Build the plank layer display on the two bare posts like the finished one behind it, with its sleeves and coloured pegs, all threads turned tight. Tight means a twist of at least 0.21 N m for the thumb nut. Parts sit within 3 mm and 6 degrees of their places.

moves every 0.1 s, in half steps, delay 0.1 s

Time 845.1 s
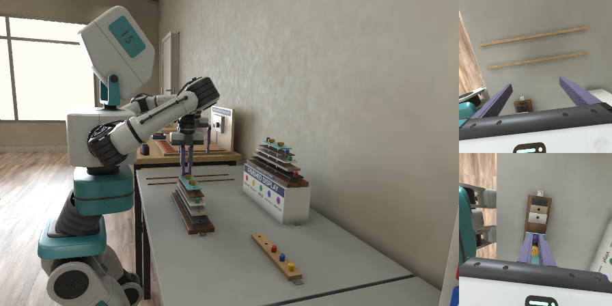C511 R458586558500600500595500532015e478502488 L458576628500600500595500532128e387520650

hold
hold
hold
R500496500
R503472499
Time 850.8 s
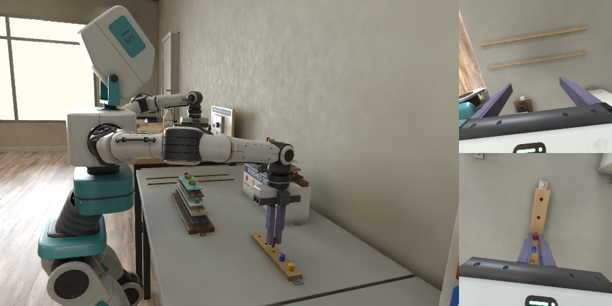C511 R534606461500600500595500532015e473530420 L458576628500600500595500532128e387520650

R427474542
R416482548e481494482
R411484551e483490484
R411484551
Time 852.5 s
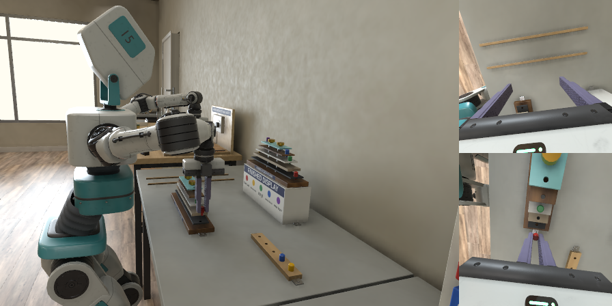C511 R480598493500600500595500532015e471523419 L458576628500600500595500532128e387520650

R488530536
R491532527
R496526509
R500522500
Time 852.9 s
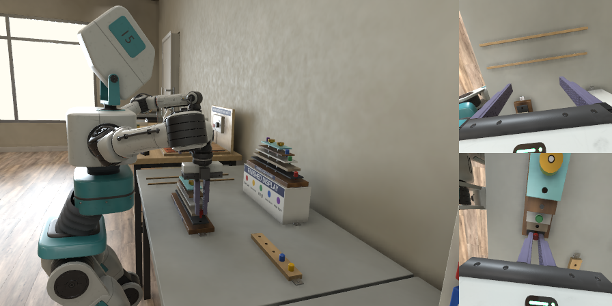C511 R478603498500600499595500532015e475522425 L458576628500600500595500532128e387520650

R501518498
R500510500
hold
hold
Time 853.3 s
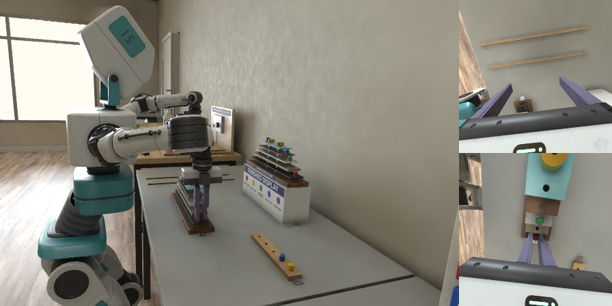C511 R478607498500600500595500532015e476524425 L458576628500600500595500532128e387520650

hold
R500506500
R500512500500500500519
hold
hold
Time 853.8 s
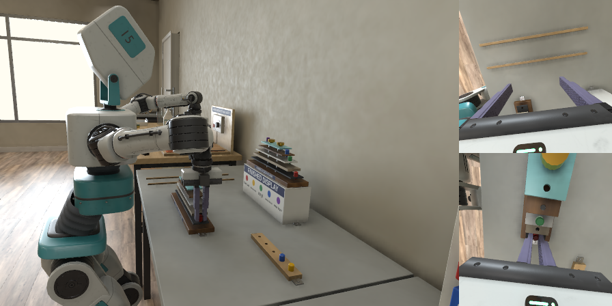C511 R478608498500600500595500532015e476524425 L458576628500600500595500532128e387520650

R500500500
hold
hold
R500496500
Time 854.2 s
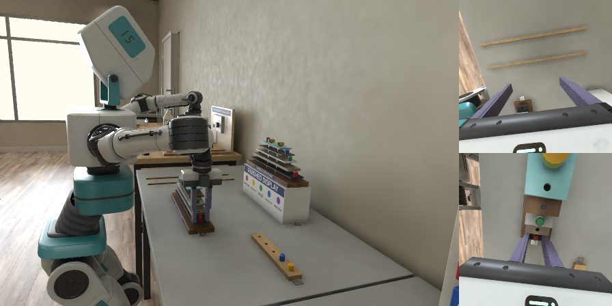C511 R478608498500600500595500532034e476524425 L458576628500600500595500532128e387520650

R503472497
R509450493
R528454479e479490477
R550472460500500500505e473502465
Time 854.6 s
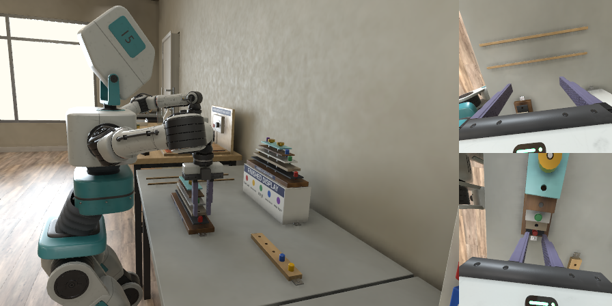C511 R480601497500600500595500532034e474523423 L458576628500600500595500532128e387520650

R567488445
R576496438
R580500435
R582500436
